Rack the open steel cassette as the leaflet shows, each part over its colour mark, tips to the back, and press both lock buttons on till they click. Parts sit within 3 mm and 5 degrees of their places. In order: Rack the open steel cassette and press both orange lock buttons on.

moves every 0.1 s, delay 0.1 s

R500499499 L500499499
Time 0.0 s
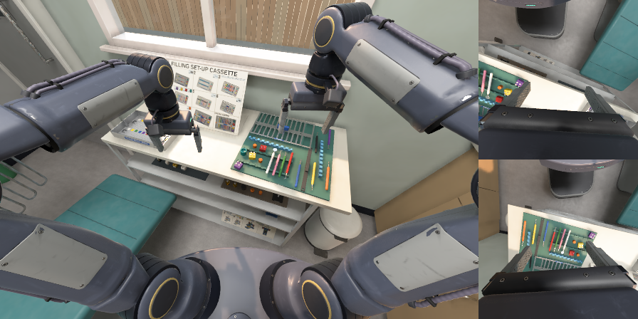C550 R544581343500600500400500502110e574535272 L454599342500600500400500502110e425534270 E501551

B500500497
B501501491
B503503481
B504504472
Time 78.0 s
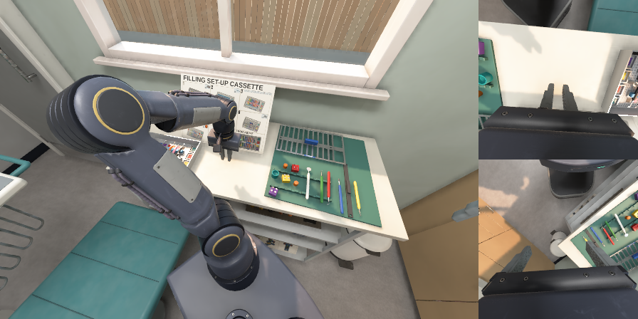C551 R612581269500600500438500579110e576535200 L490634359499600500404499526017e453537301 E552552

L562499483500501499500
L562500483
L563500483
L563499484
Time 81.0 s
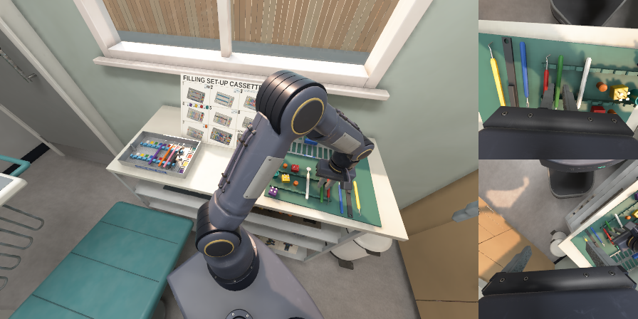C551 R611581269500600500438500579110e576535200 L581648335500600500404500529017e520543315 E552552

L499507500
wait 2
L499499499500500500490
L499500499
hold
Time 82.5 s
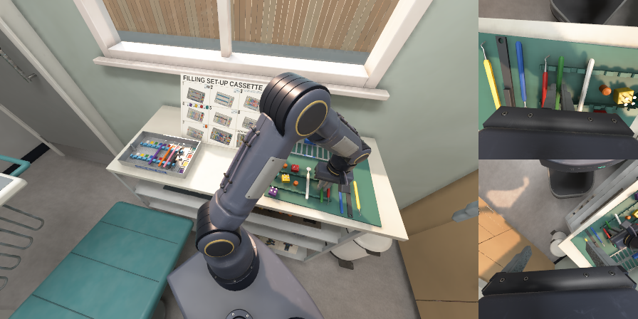C551 R611581269500600500438500579110e576535200 L580650334500600500404500529009e521543315 E552552

L471463507
L454473512
L441488515
L436497516
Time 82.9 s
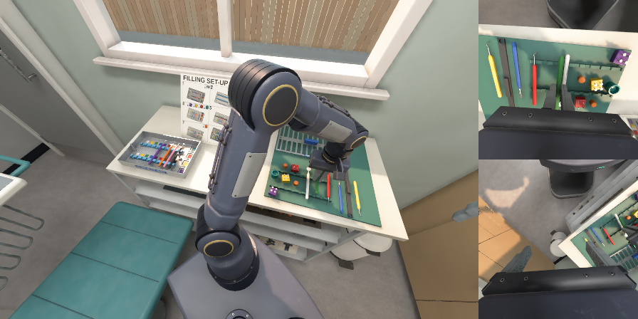C551 R611581269500600500438500579110e576535200 L569636338500600501404500529009e506537314 E552552

L435499516499499500500
L435499516
L435499516
L435499516
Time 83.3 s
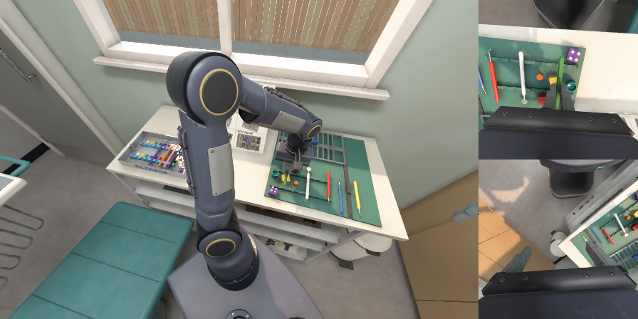C551 R612581269500600500438500579110e576535200 L541636345501600500404501528009e483534314 E552552

L436499516
L436500516501499501500
L437500516
L435499517
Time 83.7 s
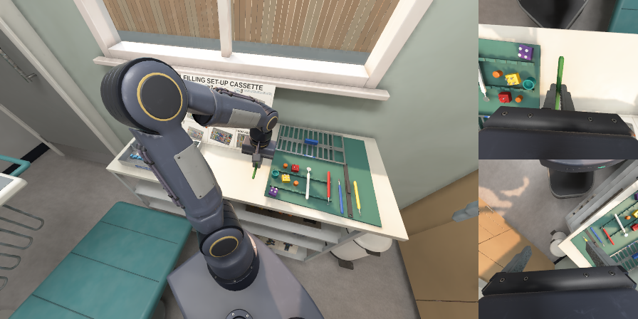C551 R612581269500600500438500579110e576535200 L513635352501600500404501528009e463535308 E552552

L434498517e475506483
L434499517500499501500e480505485
L434499517
L436499517
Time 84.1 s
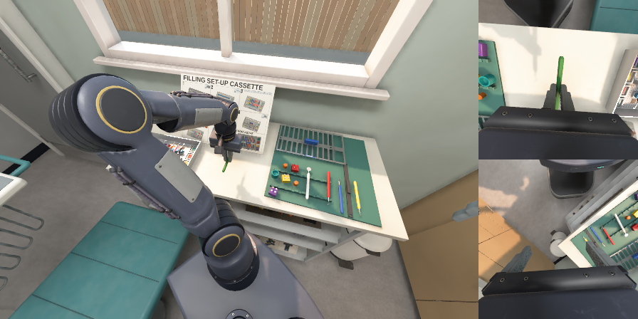C551 R612581269500600500438500579110e576535201 L485635360501600500404501527009e452538300 E552552

L436499517
L436498517e505499506
L438498517e508499513
L441498516501499501500e497504514
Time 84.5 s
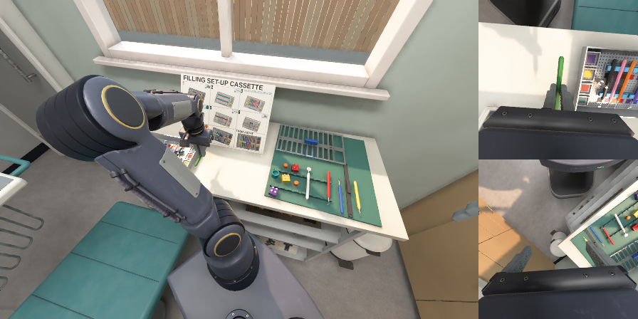C551 R612581269500600500438500579110e576535201 L458635367501600500404501527009e452538299 E552552

L446498515e480511510
L448498514
L442499515
L438499516
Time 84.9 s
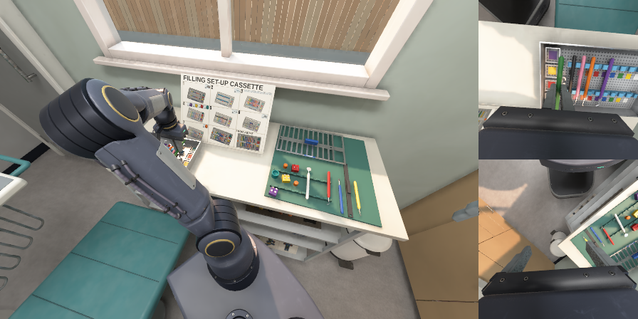C551 R612581269500600500438500579110e576535200 L433635374500600500403500526009e444542304 E552552

L436499516500499500500
L438500516
L442503515
L452510512
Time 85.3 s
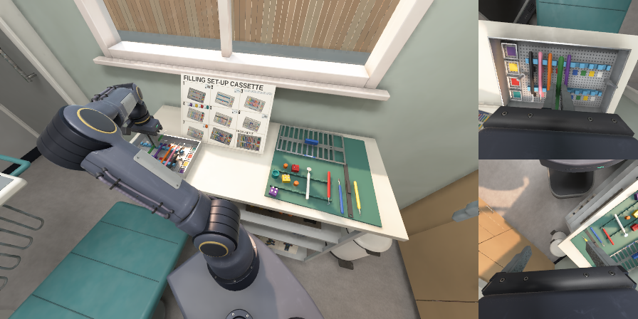C551 R612581269500600500438500579110e577535200 L406635381501600499403501525009e428556308 E552552

L473520507
L489524503
L498518501
L500510500
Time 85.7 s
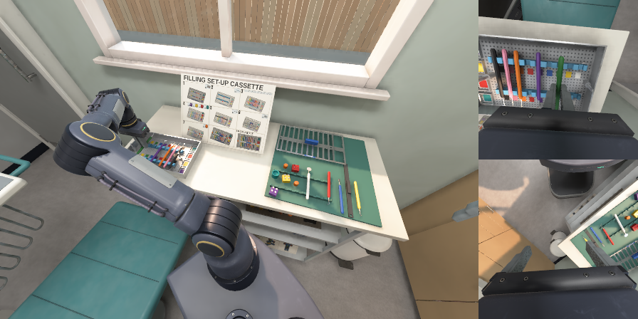C551 R612581269500600500438500579110e577535200 L392644384501600499403501525009e420568313 E552552

hold
hold
hold
hold
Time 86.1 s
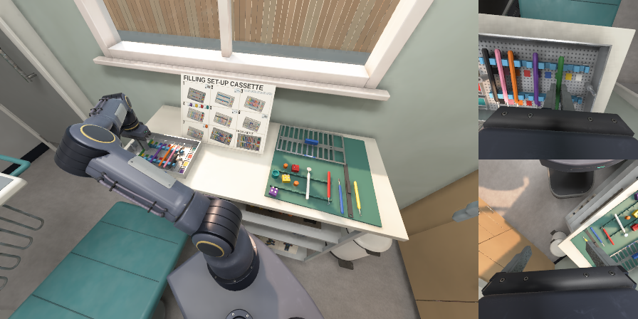C551 R612581269500600500438500579110e577535200 L392647384500600500403500525009e419569313 E552552

hold
L501499499
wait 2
L501505499500499500500
L501512498
L501513498
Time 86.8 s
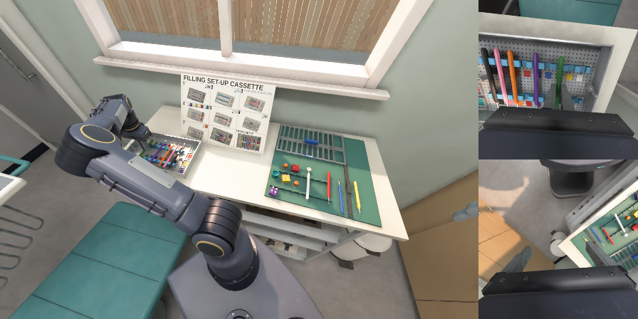C551 R612581269500600500438500579110e577535200 L393648384500600500403500524009e419569313 E552552

L500509499500500500505
L500504499
hold
hold
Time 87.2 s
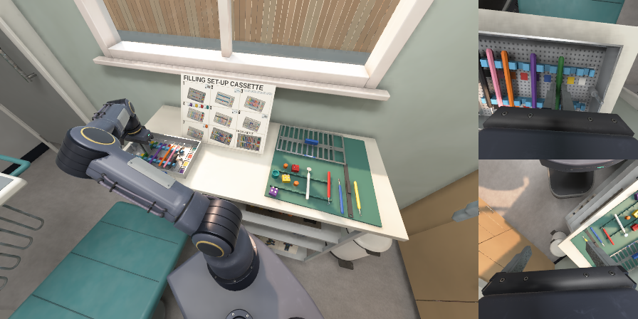C551 R612581269500600500438500579110e577535200 L393652384500600500403501524014e418571314 E552552

hold
hold
L500490499
L501478499
L508463497
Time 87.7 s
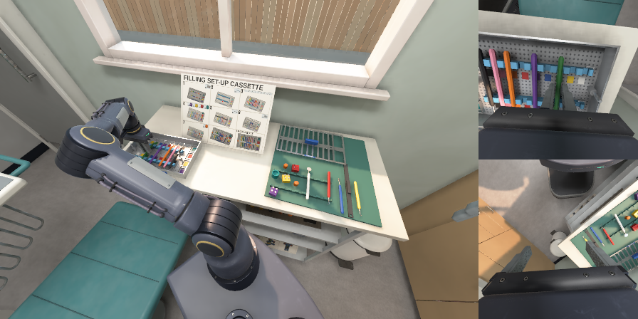C551 R612581269500600500438500579110e577535200 L393649384501600500403501524014e418570313 E552552

L519455494e520470492
L537466489
L554482484500500500504
L562494481
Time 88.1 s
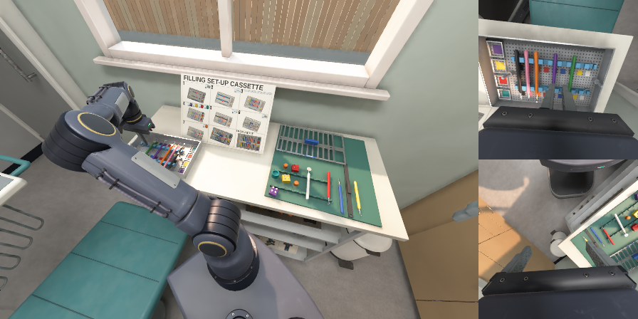C551 R612581269500600500438500579110e577535200 L405634381500600500403500524014e426558310 E552552

L563498481
L564499481500501499500
L563499482
L556501483
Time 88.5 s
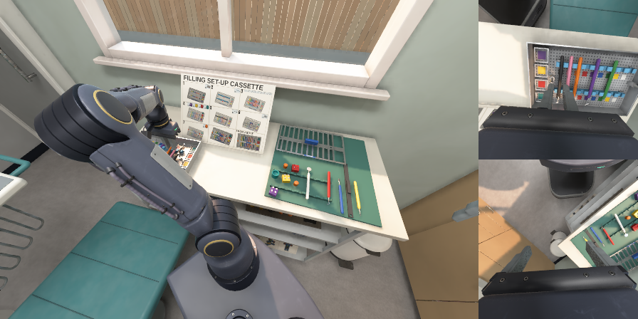C551 R612581269500600500438500579110e577535200 L432633373500600500403500525018e443543303 E552552

L551501484e515491487
L552500484e496499482
L556499483e491502485
L561499482e493501491
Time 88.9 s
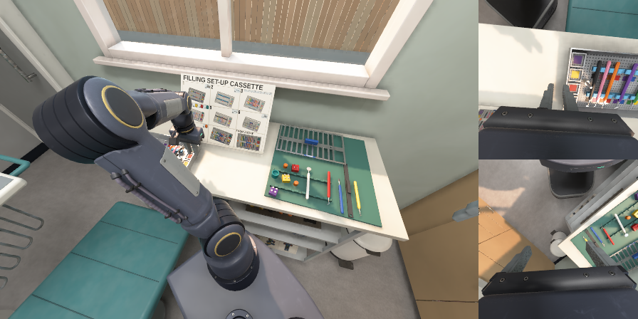C551 R612581269500600500438500579110e577535201 L455634366500600500403500525018e451538298 E552552

L564499481500501500500e497501498
L564499481
L563499482
L563499482
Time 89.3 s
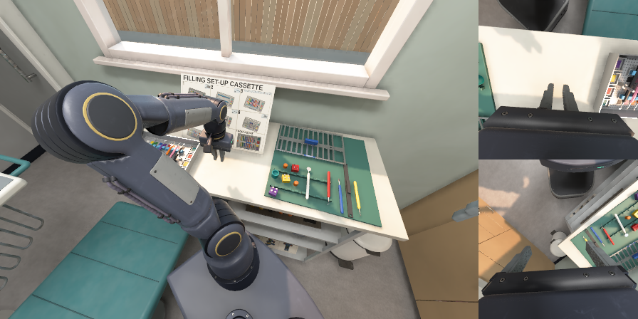C551 R612581269500600500438500579110e576535201 L483634358499600500403499526018e450538297 E552552

L563500482
L563500482
L562499482
L564499482
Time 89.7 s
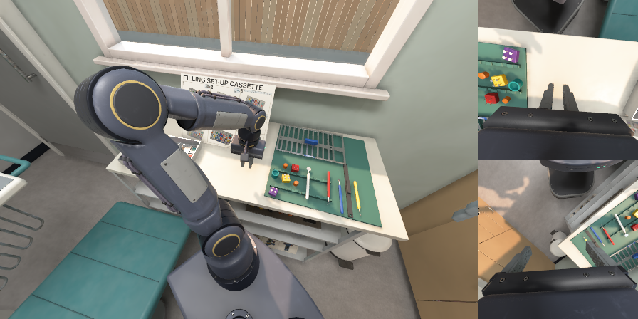C551 R612581269500600500438500579110e576535200 L510634350499600500403499526018e459536304 E552552

L563499482
L564499482500501499500
L563499483
L564499482
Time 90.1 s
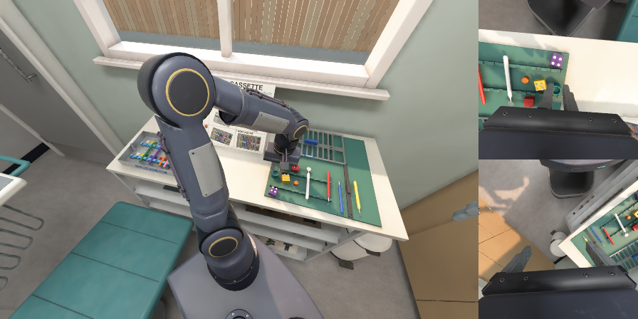C551 R612581269500600500438500579110e576535200 L538635342499600500404499527018e476534313 E552552

L564499482
L563499482
L564500482e553508497
L562501482
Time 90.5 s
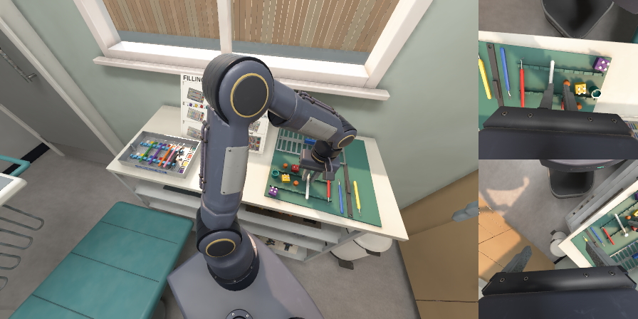C551 R612581269500600500438500579110e576535200 L565635334499600500404499527018e498536316 E552552

L562503482
L556507484500501499500
L544512488
L531514492
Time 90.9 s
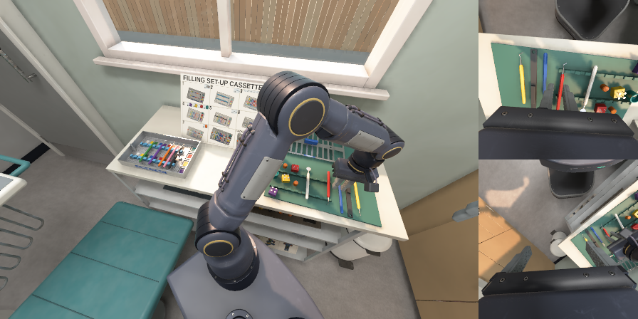C551 R611581269500600500438500579110e576535200 L591637327499600500404499527018e520542314 E552552

L516513496
L506509499
L500503501
hold
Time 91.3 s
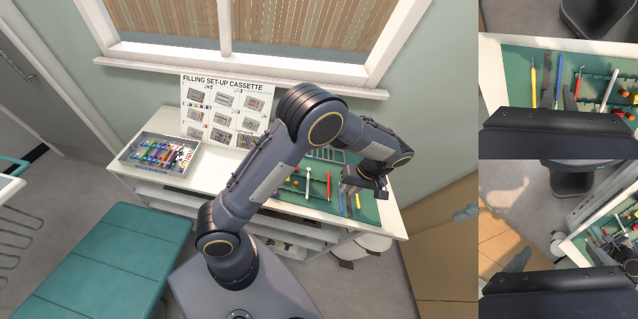C551 R611581269500600500438500579110e576535200 L597642325500600500404500527018e529547313 E552552

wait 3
L499500500
hold
L498500500
hold
L499499500
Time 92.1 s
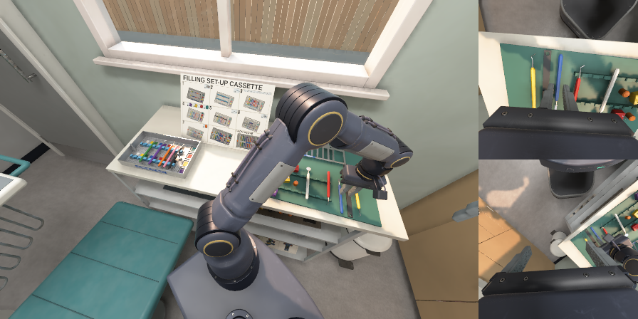C551 R611581269500600500438500579110e576535200 L597643325500600500404500527018e529547313 E552552

hold
L499502500
L499508500
L499514500
L499519500
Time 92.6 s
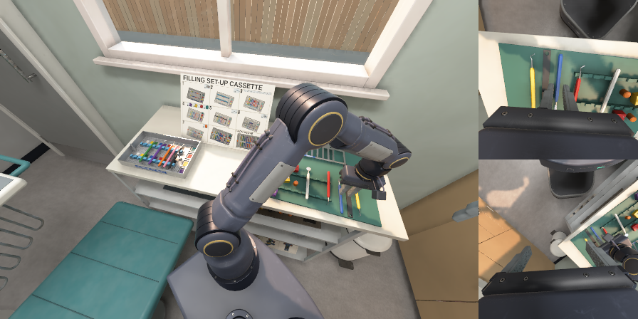C551 R611581269500600500438500579110e576535200 L597644325500600500404500527018e529547313 E552552

L499518500
L499512500
L499507499501500500489
L499503499
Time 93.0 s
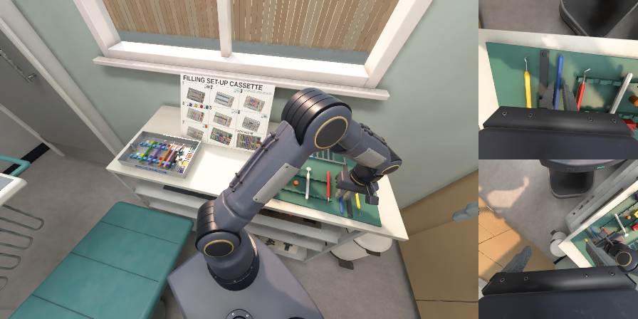C551 R611581269500600500438500579110e576535200 L597652325500600500404500527018e532550314 E552552

hold
hold
hold
hold
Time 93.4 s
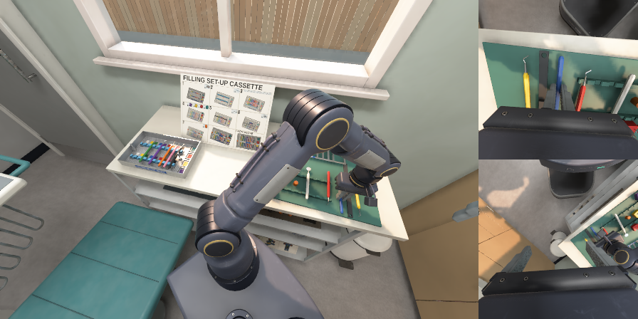C551 R611581269500600500438500579110e576535200 L597653325500600501404500527009e533550313 E552552

hold
L499490500500500500497
L498478501
L490463503
L478457505
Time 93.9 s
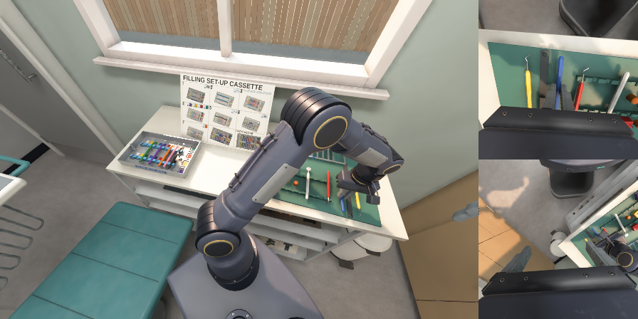C551 R611581269500600500438500579110e576535200 L596648325500600501404500527009e531548313 E552552

L460468510
L444485516
L437496518
L436499518
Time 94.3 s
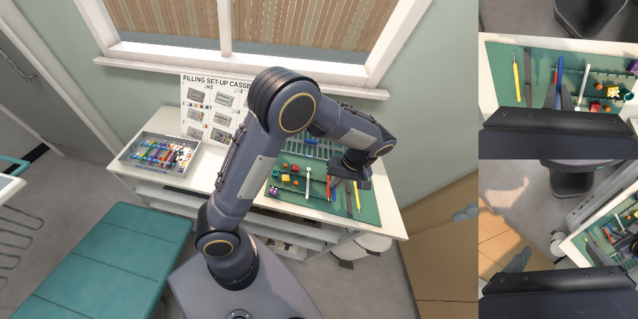C551 R611581269500600500438500579110e576535200 L580635330500600501404500527009e513539314 E552552

L435499518
L436499518499499500500
L437499517
L435499518
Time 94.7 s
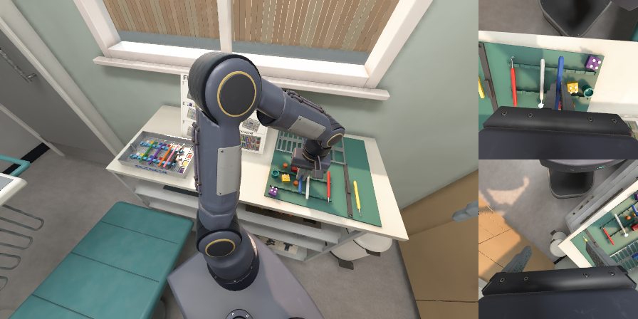C551 R611581269500600500438500579110e576535200 L553635338501600500404501527009e490534315 E552552

L436499518
L435499518
L437499517
L437499517
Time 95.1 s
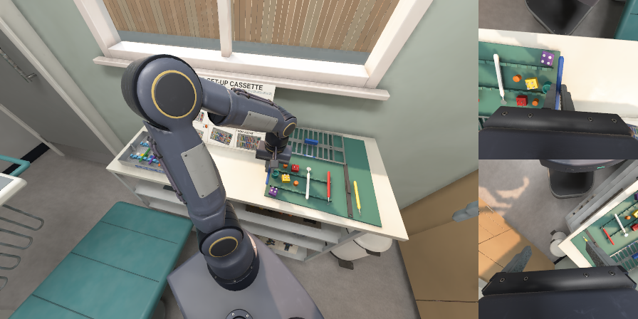C551 R612581269500600500438500579110e576535200 L525635346501600500404501527009e469535310 E552552

L438499518501499501500
L436499518
L435499518
L434499519
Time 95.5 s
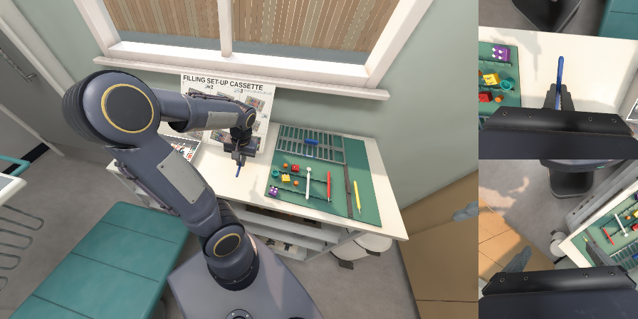C551 R612581269500600500438500579110e576535200 L498635354501600500403501526009e455537301 E552552

L435499519
L436499518e498501497
L436499519e502500503
L437498519e508498510
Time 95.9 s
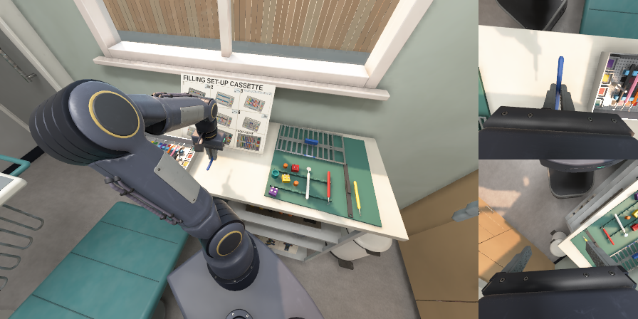C551 R612581269500600500438500579110e576535201 L470635362501600500403501526009e451537296 E552552

L453498514500499501500
L467499510
L475499508e518496515
L476498507e529495521
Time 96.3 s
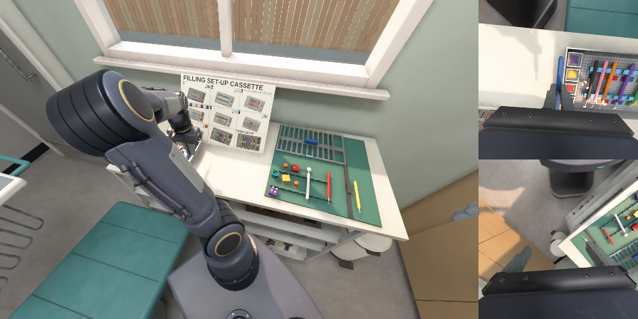C551 R612581269500600500438500579110e576535200 L448635368501600499403501525009e456536301 E552552

L475498506e546495532
L470498509e554503547
L463500511e540513553
L459500512e517519547
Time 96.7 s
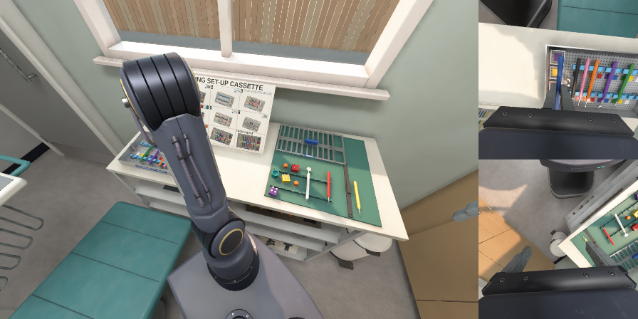C551 R612581269500600500438500579110e576535201 L437634372500600500403500525009e474536316 E552552

L452499512501500500500e501525546
L447499513
L443501515
L443505514
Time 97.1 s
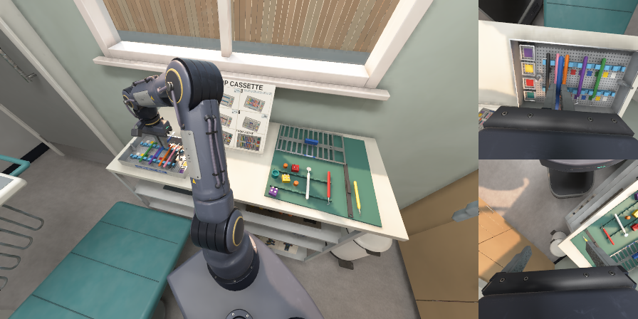C551 R612581269500600500438500579110e576535200 L417634378500600500403500525009e476546336 E552552

L456513510
L477523504501499501500
L491524501
L498517499
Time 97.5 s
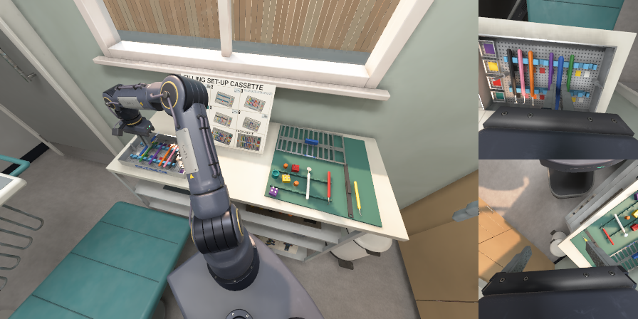C551 R612581269500600500438500579110e577535200 L399641383501600500403501525009e465560348 E552552

L500509499
hold
hold
hold
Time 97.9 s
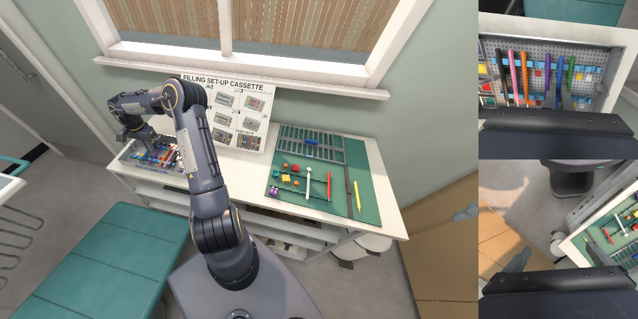C551 R612581269500600500438500579110e577535200 L398646383500600500403500524009e465562350 E552552

hold
hold
L500499498
hold
L500498498
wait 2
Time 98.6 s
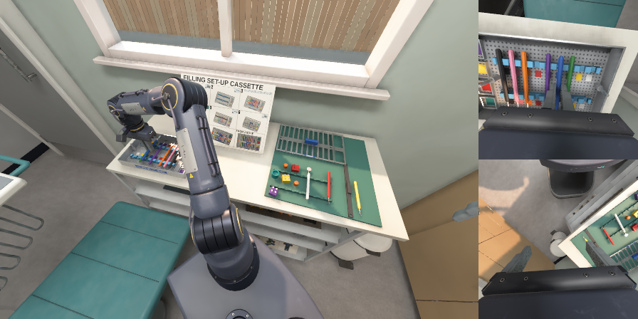C551 R612581269500600500438500579110e577535200 L398646383500600501403500524009e465562349 E552552

L500506499500500499500
L500513498
L500513498
L500508499500500500505
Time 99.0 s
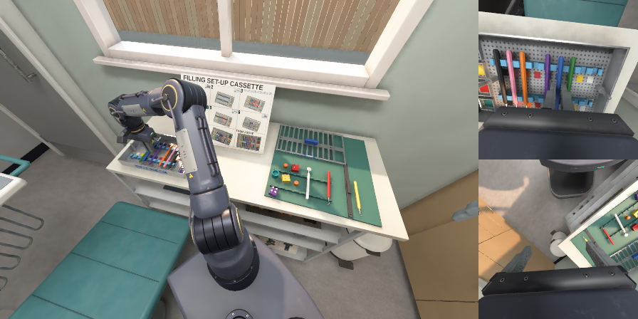C551 R612581269500600500438500579110e577535200 L398649382500600500403500524009e464563350 E552552

L500504499
hold
hold
hold
